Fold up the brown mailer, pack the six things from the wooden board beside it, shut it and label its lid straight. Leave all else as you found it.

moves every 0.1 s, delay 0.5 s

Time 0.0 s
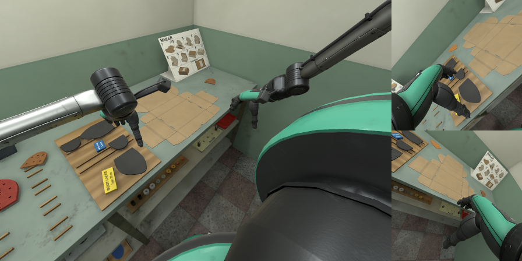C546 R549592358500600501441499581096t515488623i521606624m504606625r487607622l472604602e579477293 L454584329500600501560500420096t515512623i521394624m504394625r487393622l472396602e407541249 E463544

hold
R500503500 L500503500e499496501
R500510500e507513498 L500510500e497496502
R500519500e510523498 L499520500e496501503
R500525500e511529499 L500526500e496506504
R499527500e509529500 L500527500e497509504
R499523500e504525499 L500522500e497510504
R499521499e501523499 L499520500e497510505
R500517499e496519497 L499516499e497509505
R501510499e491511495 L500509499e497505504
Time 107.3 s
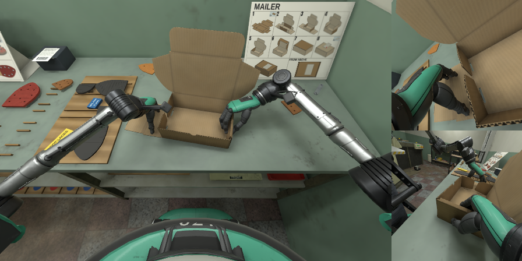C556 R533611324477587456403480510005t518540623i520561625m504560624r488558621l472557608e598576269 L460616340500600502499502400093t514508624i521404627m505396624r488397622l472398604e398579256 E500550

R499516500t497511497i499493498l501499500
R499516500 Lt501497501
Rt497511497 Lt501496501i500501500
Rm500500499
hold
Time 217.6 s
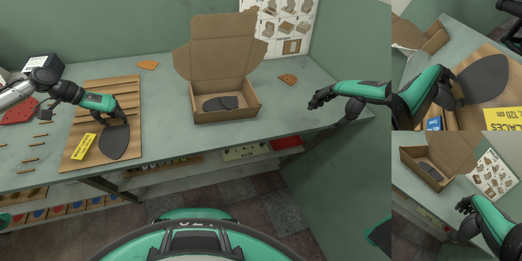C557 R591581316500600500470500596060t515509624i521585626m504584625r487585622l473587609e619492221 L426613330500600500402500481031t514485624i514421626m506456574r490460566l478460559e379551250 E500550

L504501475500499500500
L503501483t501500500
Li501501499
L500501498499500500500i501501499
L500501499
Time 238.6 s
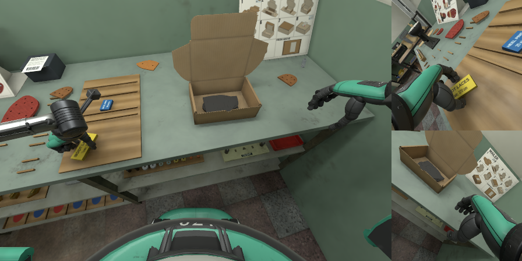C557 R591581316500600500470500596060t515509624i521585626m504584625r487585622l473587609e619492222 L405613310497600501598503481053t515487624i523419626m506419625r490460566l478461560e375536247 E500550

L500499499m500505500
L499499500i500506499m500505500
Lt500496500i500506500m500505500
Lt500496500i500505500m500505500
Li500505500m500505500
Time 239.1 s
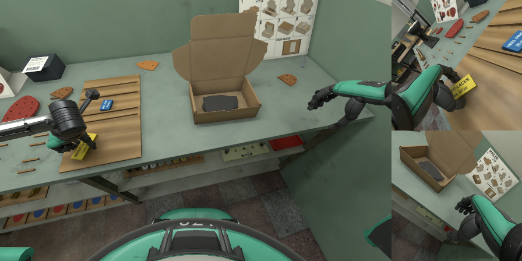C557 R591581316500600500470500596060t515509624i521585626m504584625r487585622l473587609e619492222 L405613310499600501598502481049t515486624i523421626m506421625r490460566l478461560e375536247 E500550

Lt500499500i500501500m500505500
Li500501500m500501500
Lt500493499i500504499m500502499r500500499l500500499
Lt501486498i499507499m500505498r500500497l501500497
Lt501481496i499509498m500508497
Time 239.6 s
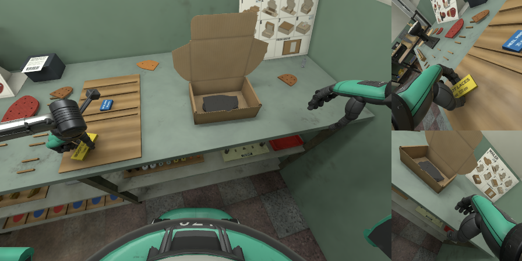C557 R591581316500600500470500596060t515509624i521585626m504584625r487585622l473587609e619492222 L405613310497600501598503481038t515482624i523429626m506429625r490460566l478461560e375536247 E500550

Lr500500497l501499497
Li499510498m500509498r500500497l501499497
Lr500500497
Lr500500497l500500498
Lm499509497r500499497l500500498
L500499500
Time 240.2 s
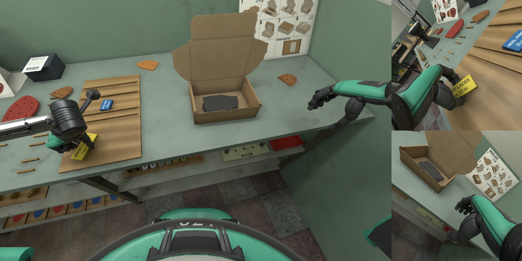C557 R591581316500600500470500596060t515509624i521585626m504584625r487585622l473587609e619492222 L405613309497600501598503481035t515480624i523430626m506430625r490460563l479461557e375536247 E500550

L500496500t502482497r500499498l500499498
L500493500
L500491500
L500488500t502482496m500508497r499499499l500499499
L500481500
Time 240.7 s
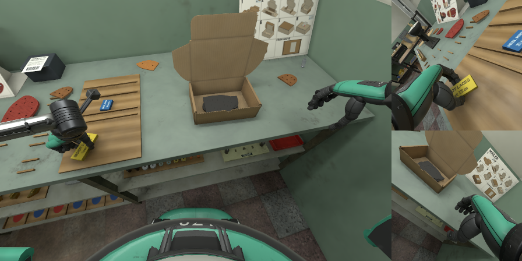C557 R591581316500600500470500596060t515509624i521585626m504584625r487585622l473587609e619492222 L405613309497600501598503481034t515480624i523430626m506431626r490460559l479460553e375536247 E500550

L500474500
L500467500r500499499
L500466500
L500477500
hold
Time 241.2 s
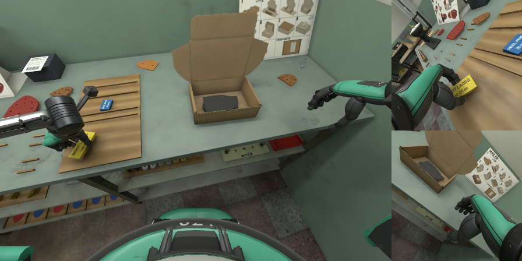C557 R591581316500600500470500596060t515509624i521585626m504584625r487585622l473587609e619492222 L405608310497600501598503481034t515480624i523430626m506431625r490459557l478459551e375535245 E500550

hold
hold
L519495509500506500500
L539489518500511500500e509499535
L549487524500514500500e514498545
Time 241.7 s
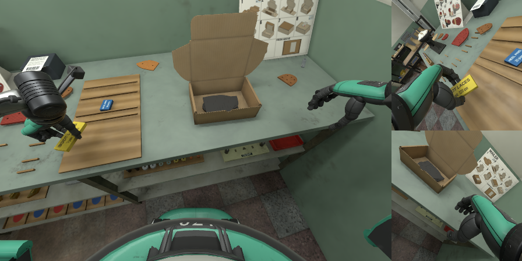C557 R591581316500600500470500596060t515509624i521585626m504584625r487585622l473587609e619492222 L405594309497600501598503481034t515480624i523430626m506431625r490458556l478458551e374533243 E500550

L549487524500514500500
L549491523500514500500
L549493524500514500500
L549497523500514500500
L550499524500515499500e529500538
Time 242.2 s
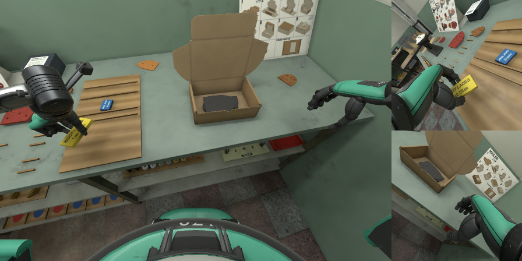C557 R591581316500600500470500596060t515509624i521585626m504584625r487585622l473587609e619492222 L415592314497600501596503472034t515480624i523430626m506431625r490458556l478458551e377533254 E500550

L550500524500515499500e529499534
L549500524500514499500e531499532
L549500523501514499500e532500529
L549500524501515500500e533500527
L550499524501515499500e535500524
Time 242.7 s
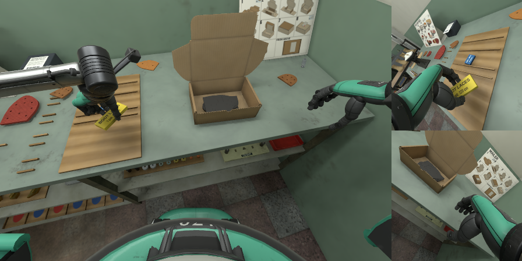C557 R591581316500600500470500596060t515509624i521585626m504584625r487585622l473587609e619492222 L440588326497600501586503449034t515480624i523430626m506431625r490458556l478458551e390533276 E500550

L550500522500514499500e534500521
L551499519500514499500e536500519
L552500516501515500500e536500517
L553499515501515499500e538500515
L553499514501514499500e538500512
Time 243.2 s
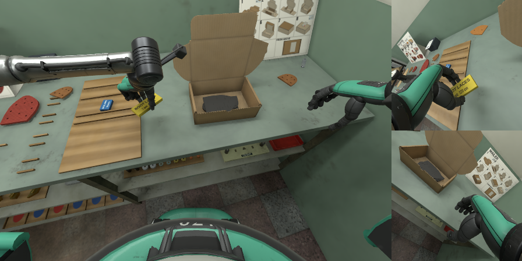C557 R591581316500600500470500596060t515509624i521585626m504584625r487585622l473587609e619492222 L466588339497600501570503428034t515480624i523430626m506431625r490458556l478458551e407533291 E500550

L553499514501514499500e539500510
L553499514501515499500e539500508
L553500514500515499500e540501506
L553499514500514499500e540501503
L553499514501514499500e541501500
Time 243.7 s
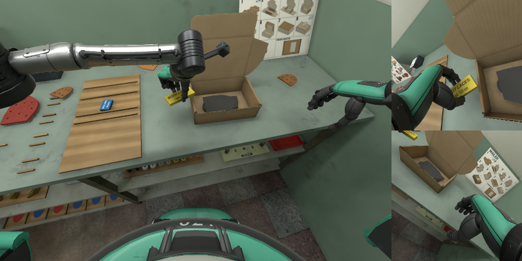C557 R591581316500600500470500596060t515509624i521585626m504584625r487585622l473587609e619492222 L493588348498600501549502413034t515480624i523430626m506431625r490458556l478458551e427533299 E500550

L551501514501514499500e541504498
L542513514501512499500e536517495
L530529513501509499500e528525494
L515542509e518527493
L504548505e509532493
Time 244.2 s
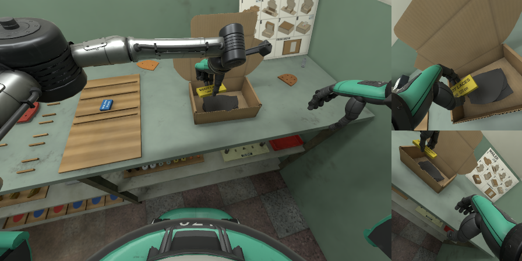C557 R591581316500600500470500596060t515509624i521585626m504584625r487585622l473587609e619492222 L521588355499600501526501403034t515480624i523430626m506431625r490458556l478458551e449533302 E500550

L498539502e503527494
L498526500
L499511501
hold
hold
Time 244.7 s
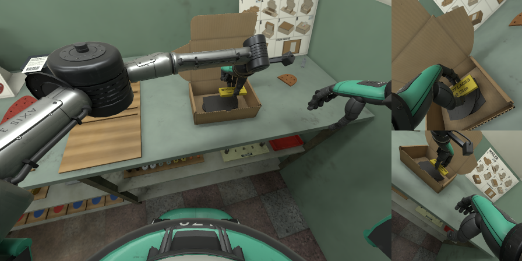C557 R591581316500600500470500596060t515509624i521585626m504584625r487585622l473587609e619492222 L537601360499600501510501401034t515480624i523430626m506431625r490458556l478458551e462544299 E500550

hold
hold
Lt501486497i500507498m500506498
Lt500495499i500502499m500502499
Lt500501500i500499500m500499500
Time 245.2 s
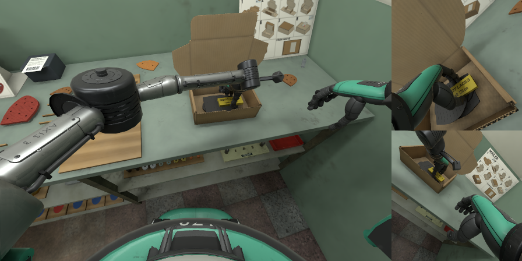C557 R591581316500600500470500596060t515509624i521585626m504584625r487585622l473587609e619492222 L537610361500600502510502401034t515480624i523430626m506431625r490458556l478458551e463549298 E500550

Lt500501500i499499500m500499500
Lt500501500i500498500m500498500
Lt500502500i500498500m500498500
Lt500505500i500493500m500493500r500501501l500501501
Lt500508500i500492500m500492500r500503503
Lt499508500r500501506l501502505
Lt499507500m500497500r500501505l501501503
Ll501501505
Lt500502500r500500502l500501504
Lr500500502l500501504
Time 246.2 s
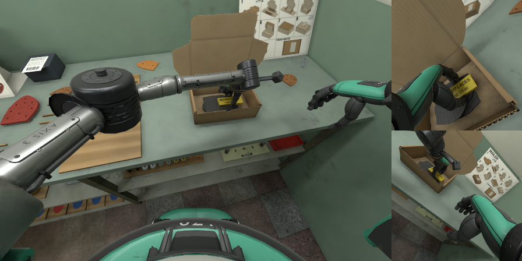C557 R591581316500600500470500596060t515509624i521585626m504584625r487585622l473587609e619492222 L537610361500600502511502401045t515484624i524424626m507425625r490458557l478459551e463549298 E500550

Lt500499500r500500502l500500502
Lr500500502
L500497500t500498500r500500502
L500483500t500497500
L499467500t500497500
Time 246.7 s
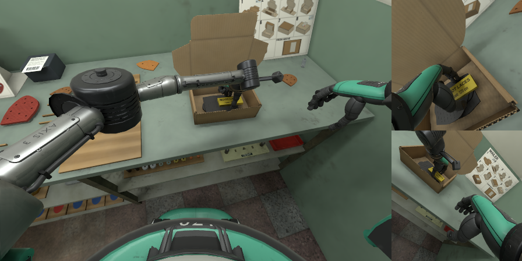C557 R591581316500600500470500596060t515509624i521585626m504584625r487585622l473587609e619492222 L537610361500600502511502401056t515492624i524420625m507420625r490460563l478461558e463549298 E500550

L499458500t500497500
L498459499500501500500
L487466494500505501500e478483507
L474474488500510501500t500499500
L459486485500514501500
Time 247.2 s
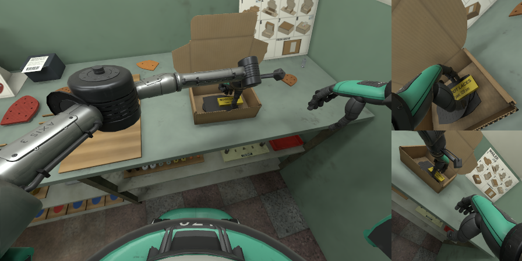C557 R591581316500600500470500596060t515509624i521585626m504584625r487585622l473587609e619492222 L537603361500600502510502401054t515489624i524420625m507420625r490460566l478461559e462546298 E500550

L450495485501517501500
L446500485501519501500e430499491
L447501485500520501500e433497485
L447501486500520502500e435497479
L446503485500519502500e438498474
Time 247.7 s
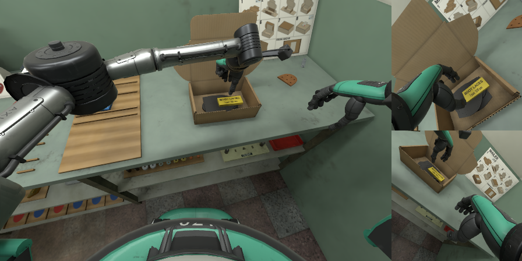C557 R591581316499600500470500596060t515509624i521585626m504584625r487585622l473587609e619492222 L527588357499600503498503400052t515487624i524420625m507420625r490460566l478461559e446540301 E500550

L446502486500519501500e441497468
L445501486500520501500e445496463
L445500487501520501500e451494460
L446501490501520501500
L446501497501519501500
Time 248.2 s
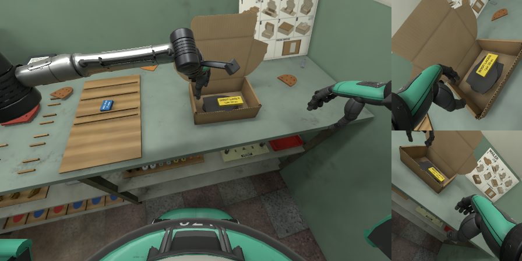C557 R591581316499600500470500596060t515509624i521585626m504584625r487585622l473587609e619492222 L500588350498600506465505406052t515487624i524420625m507420625r490460566l478461559e412539293 E500550

L446501504500519501500
L445501509500519501500
L446500511501519501500
L446500511502519501500
L446500511501520501500
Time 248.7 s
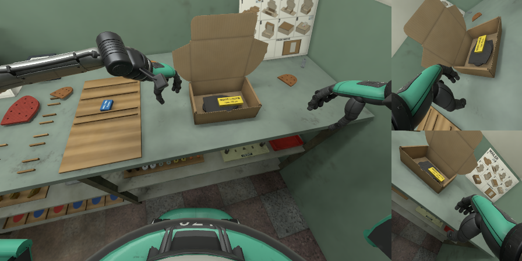C557 R591581316500600500470500596060t515509624i521585626m504584625r487585622l473587609e619492222 L473588345498600509435506424052t515487624i524420625m507420625r490460566l478461559e388536273 E500550

L446500511501520501500
L446500511501520502500e500500500
L446501511502519502500e503501506
L446502511502519502500e506502511
L446504510501520502500e510503517
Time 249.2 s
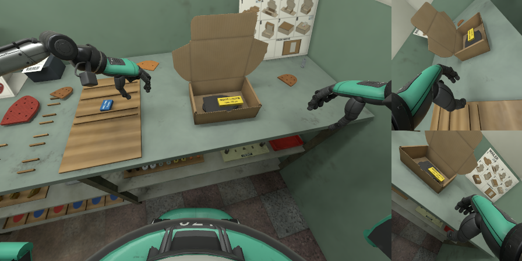C557 R591581316500600500470500596060t515509624i521585626m504584625r487585622l473587609e619492222 L445588350499599511414505450052t515487624i524420625m507420625r490460566l478461559e381536262 E500550

L450504510501519502500e513503522
L468502507501512501500
L488501503
hold
hold
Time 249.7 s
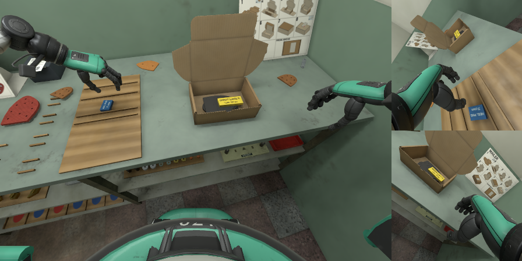C557 R591581316500600500470500596060t515509624i521585626m504584625r487585622l473587609e619492222 L417589355501599514402504482052t515487624i524420625m507420625r490460566l478461559e383537266 E500550

hold
hold
L498518500
L497536499
L498547498
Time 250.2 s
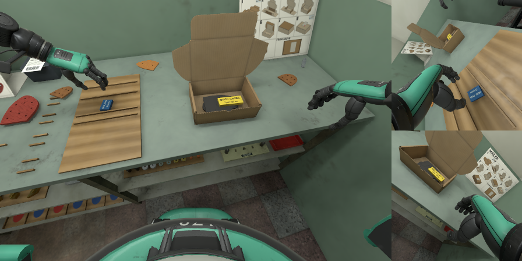C557 R591581316500600500470500596060t515509624i521585626m504584625r487585622l473587609e619492222 L409590357502599514400503493052t515487624i524420625m507420625r490460566l478461559e385538269 E500550

L499544499
L500537499
L500527500
L500514500
hold
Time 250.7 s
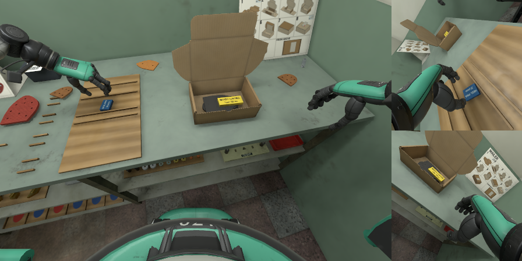C557 R591581316500600500470500596060t515509624i521585626m504584625r487585622l473587609e619492222 L408602357502599514400503493052t515487624i524420625m507420625r490460566l478461559e387542270 E500550

hold
hold
L499502500t501497500i500503500m500503500
L500499500t500495500i500505500m500505500e500496501
L500499500m500505500
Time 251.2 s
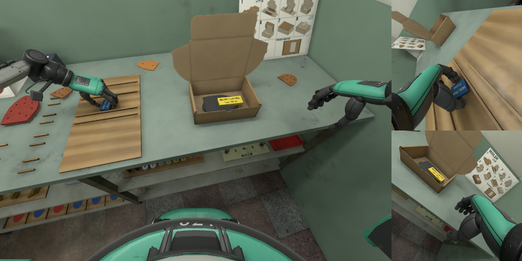C557 R591581316500600500470500596060t515509624i521585626m504584625r487585622l473587609e619492222 L408613357501599515400502493052t514487624i524420625m507420625r490460566l478461559e388546272 E500550

L500499500t500495500i500505500m500505500
Lt500496500i500505500m500505500
Li500505500m500505500
Lt500496500i500505500m500505500
Lt500499500i500505500m500501500
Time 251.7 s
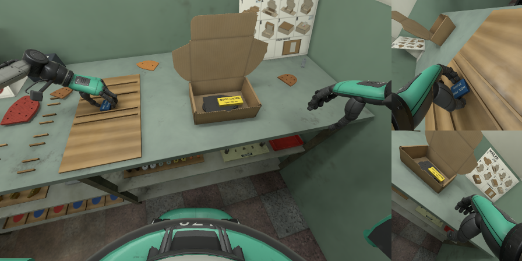C557 R591581316500600500470500596060t515509624i521585626m504584625r487585622l473587609e619492222 L408613357501599514400503493045t515484624i524424625m506425625r490460566l478461559e389545272 E500550

Lt500501500i500505500
Lt500496499i500502499m500503499
Lt501488498i499503499m500506498r500499498l501500498
Lt502481496i499506498m499508497r500500497
Lt502481496i499507498m499508497r500500497l501500497
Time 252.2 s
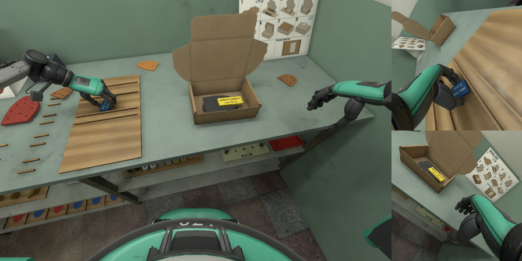C557 R591581316500600500470500596060t515509624i521585626m504584625r487585622l473587609e619492222 L408613357502599514400503493036t515481624i524431626m507430626r490460566l478461559e388545272 E500550

Li499508498m500509497r500500497
Lt501483497r500500497l501500497
Lr500500497
L500499500r500500497l500500498
L500497500r500499497l500500498
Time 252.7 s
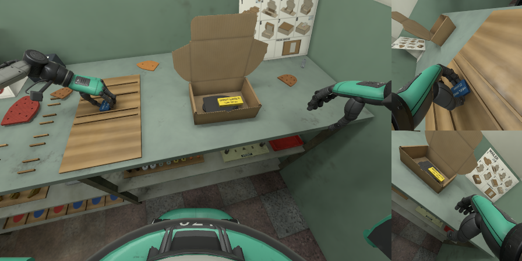C557 R591581316500600500470500596060t515509624i521585626m504584625r487585622l473587609e619492222 L408613357502599514400503493033t515479624i523431625m506431625r490460563l479461557e389545272 E500550

L500494500
L500490500r500499498l500499498
L500487500
L500481500
L500474500r499499499l500499499
